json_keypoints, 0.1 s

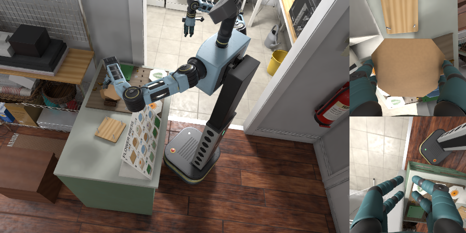R 416 -247 1147, 0 1 -100, -71 71 0, 16, tips 19 -16 131, 19 16 131, -19 16 131, -19 -16 131. L 460 384 1038, 0 -1 -100, 96 27 0, 112, tips 19 73 127, 19 -72 127, -19 -73 127, -19 73 127. Base. Camera -324 917 2142, 30 -48 -83, -76 -64 9
{"right": {"points": [416.1, -247.2, 1267.2, 428.7, -259.1, 1147.1, 403.5, -234.0, 1147.2], "thumb": [18.5, -15.7, 130.8], "index": [18.6, 16.1, 131.2], "middle": [-18.6, 16.1, 131.1], "ring": [-18.6, -16.1, 131.1]}, "left": {"points": [460.7, 385.2, 1157.5, 523.9, 401.5, 1037.2, 396.9, 366.6, 1037.9], "thumb": [18.6, 72.9, 127.2], "index": [18.6, -72.5, 127.1], "middle": [-18.6, -72.7, 127.1], "ring": [-18.6, 72.8, 127.0]}, "base": [0.0, 0.0, 0.000]}

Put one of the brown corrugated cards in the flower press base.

{"right": {"points": [415.9, -246.7, 1267.3, 428.5, -258.8, 1147.3, 403.3, -233.7, 1147.3], "index": [18.6, 16.7, 131.3], "middle": [-18.6, 16.8, 131.2], "ring": [-18.6, -16.2, 131.0]}, "left": {"points": [440.2, 446.2, 1108.3, 502.9, 465.8, 988.2, 377.2, 426.4, 988.4], "thumb": [18.6, 68.3, 129.2], "index": [18.6, -64.8, 130.3], "middle": [-18.6, -64.9, 130.2], "ring": [-18.6, 64.8, 130.3]}}
